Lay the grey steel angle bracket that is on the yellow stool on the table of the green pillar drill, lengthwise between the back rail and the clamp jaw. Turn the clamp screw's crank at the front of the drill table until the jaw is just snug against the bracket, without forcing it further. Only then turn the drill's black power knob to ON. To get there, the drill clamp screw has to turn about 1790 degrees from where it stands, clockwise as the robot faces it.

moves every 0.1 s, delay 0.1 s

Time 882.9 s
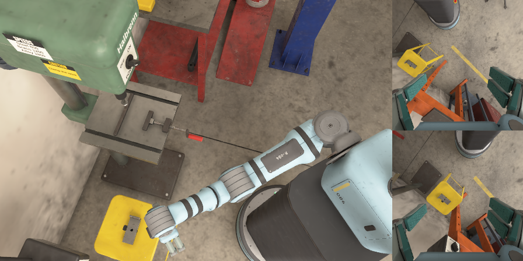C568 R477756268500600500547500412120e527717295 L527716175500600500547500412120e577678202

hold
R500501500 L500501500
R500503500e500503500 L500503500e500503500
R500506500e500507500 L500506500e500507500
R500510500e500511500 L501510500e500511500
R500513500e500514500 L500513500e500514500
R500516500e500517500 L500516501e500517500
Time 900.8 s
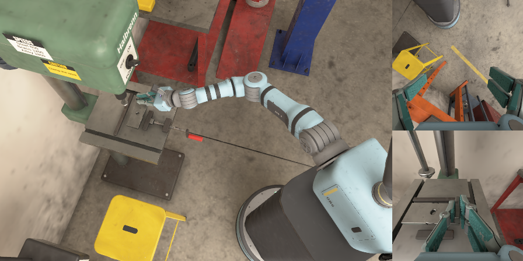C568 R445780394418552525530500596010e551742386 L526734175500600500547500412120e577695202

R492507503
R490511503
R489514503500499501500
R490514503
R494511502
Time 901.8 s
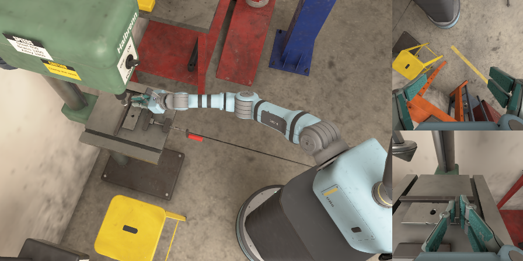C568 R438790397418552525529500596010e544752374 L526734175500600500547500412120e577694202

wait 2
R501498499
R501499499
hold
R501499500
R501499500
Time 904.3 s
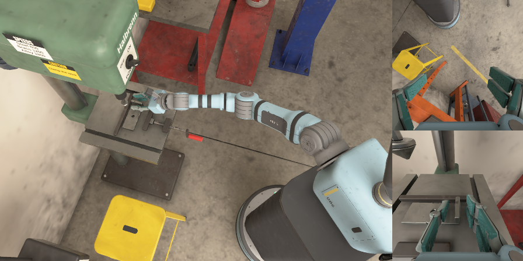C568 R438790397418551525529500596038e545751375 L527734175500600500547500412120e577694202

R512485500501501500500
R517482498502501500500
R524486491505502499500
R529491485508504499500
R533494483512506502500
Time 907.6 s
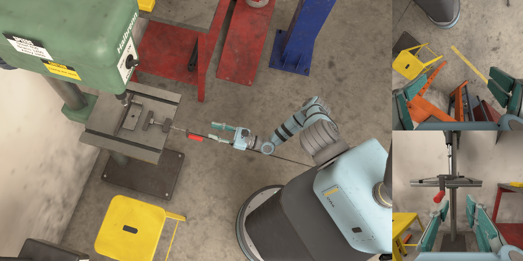C568 R518809371404500529529500596038e611768376 L527734175500600500547500412120e577694202

R488500503
R481500506
R476500508
R478500507
R485500503
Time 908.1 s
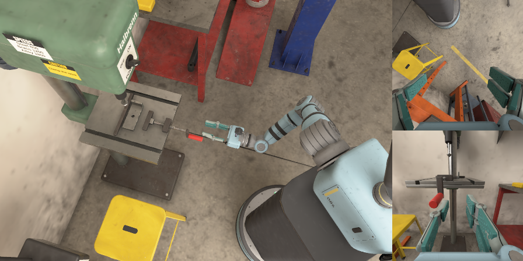C568 R509809374404500529529500596038e603769378 L527734175500600500547500412120e577694202

R490502493
R492503482
R492499473500500500500
R490492468
R490479469
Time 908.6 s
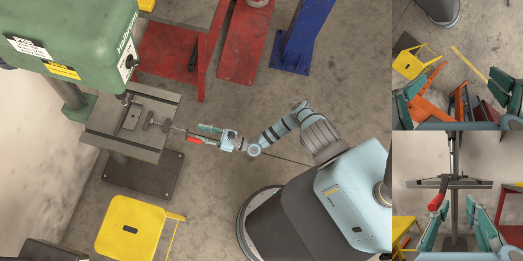C568 R503809367405500530530500595037e602775371 L527733175500600500547500412120e577694202

R491467473
R495458488
R500455505
R505460522
R509470533
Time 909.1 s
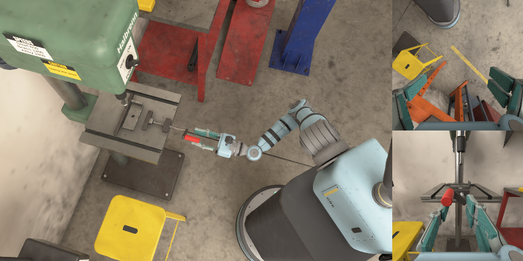C568 R500791361404502529529499596038e598764383 L527734175500600500547500412120e577694202

R511488540
R511507542
R509523537
R506535525
R502543508 L501499501
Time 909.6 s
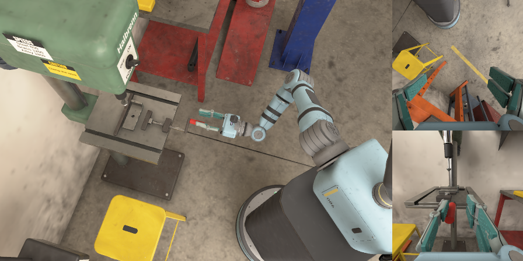C568 R505792380404500527527500596039e596754391 L527734175500600500547500412120e577694202

R497545490
R492536472
R488521461 L499501499
R486503457
R486485459
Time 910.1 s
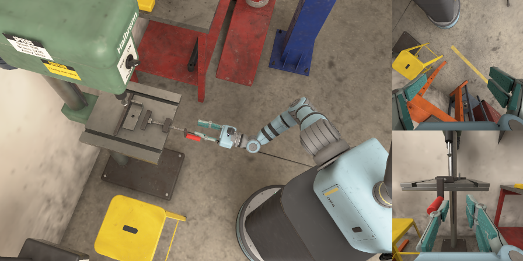C568 R502809369405499530530500595038e600775371 L527733175500600500547500412120e577695202

R489469470
R493458484
R499455503
R504458519
R508470531
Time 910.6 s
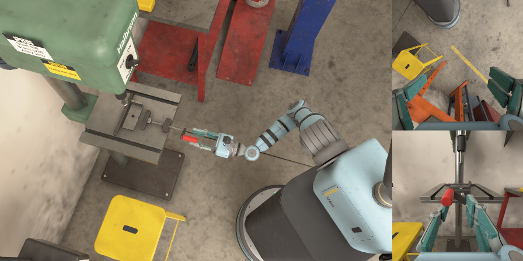C568 R499789363404502529529500596038e596765383 L526734175500600500547500412120e577695202

R511484540
R511504542
R510520539 L501499500
R507533527
R503543513
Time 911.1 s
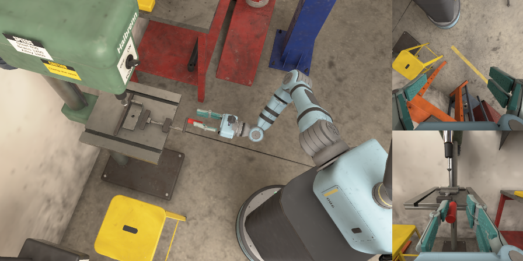C568 R503791380404500527527500596039e594753392 L527734175500600500547500412120e577694202

R498544493
R493539476
R488523463 L499501499
R486508457
R487488460
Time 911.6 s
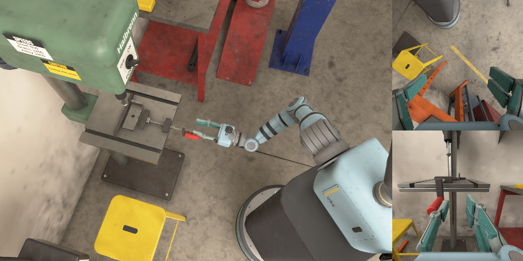C568 R499809368405499530530500595038e598775372 L527733175500600500547500412120e577695202

R489471468
R493460483
R498455499
R503458517
R507466530
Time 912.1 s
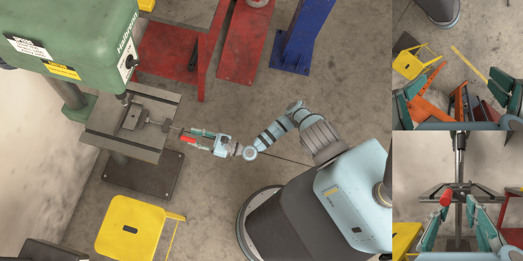C568 R496792361404502529529500596038e595766382 L527734175500600500547500412120e577695202

R511483538
R511500542
R510518538
R508531532
R504541515 L501499501
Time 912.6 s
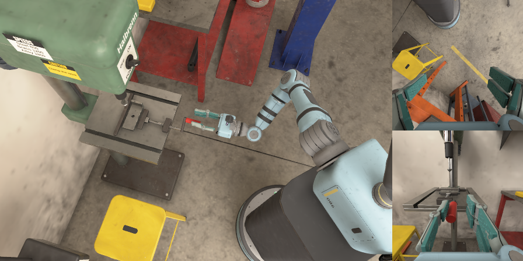C568 R501791380404500527527500596039e592752392 L527734175500600500547500412120e577694202

R499544497
R493539478
R489528465
R486510458
R486492458
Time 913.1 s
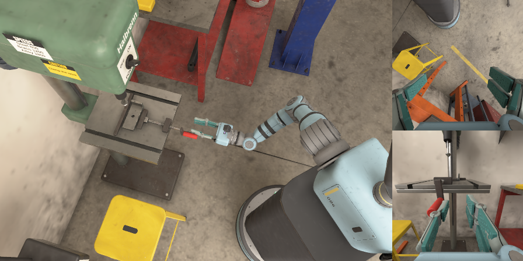C568 R497809370405499530530500595037e597774372 L527733175500600500547500412120e577694202

R488474467 L500500500
R492461479
R498455497
R502455513
R507465527
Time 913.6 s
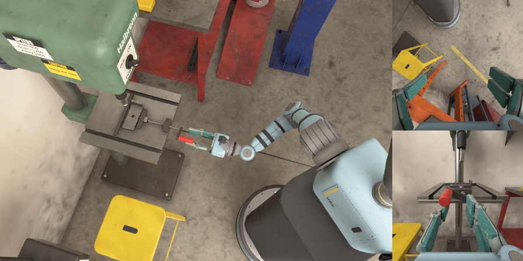C568 R495793362404502529529500596037e594767381 L526734175500600500547500412120e577694202

R510479537
R511497542
R510514541
R507530533 L501499501
R504540519 L501499501
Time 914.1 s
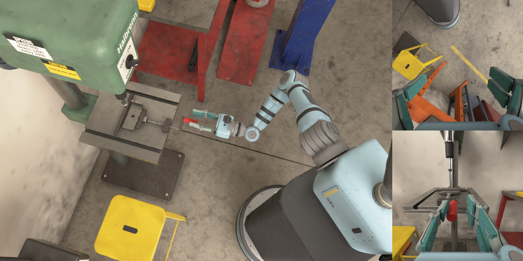C568 R499790380404500527527500596038e590752393 L527734175500600500547500412120e577694202

R501542502
R497536488
R494527480
R494517479 L499501499
R495509484
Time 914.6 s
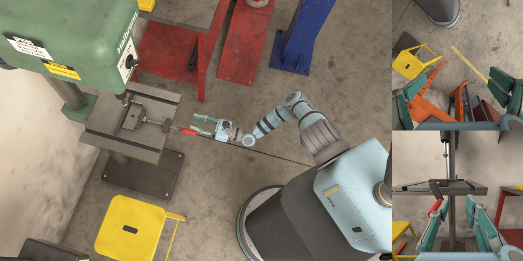C568 R498808377404499529529500596038e595771377 L527733175500600500547500412120e577694202

R496505490
R498502495
hold
hold
R500499499
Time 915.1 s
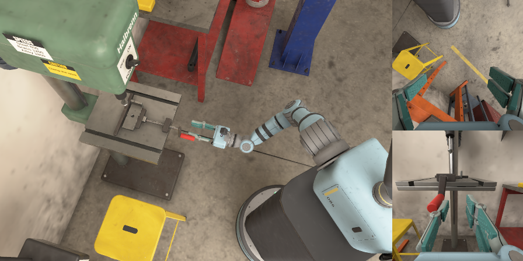C568 R497810374404500529529500596038e595772375 L527734175500600500547500412120e577694202

R499499498
R498500492
R495499485
R492494477
R491486472 L500500499
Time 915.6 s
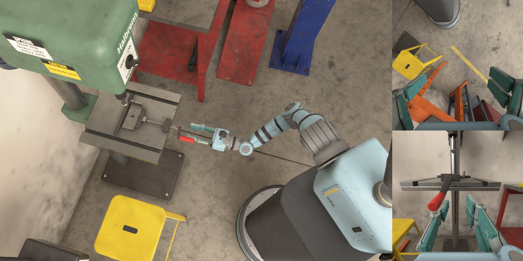C568 R495809368404500529529500596037e595775372 L527733175500600500547500412120e577694202

R491474474
R493464481
R497458496
R502458511
R506464525
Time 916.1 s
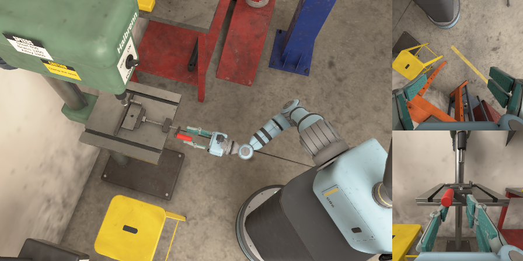C568 R492791363404502529529500596038e592768380 L526734175500600500547500412120e577694202

R509476534
R511493539
R510508539
R509523535
R506532525 L501499500
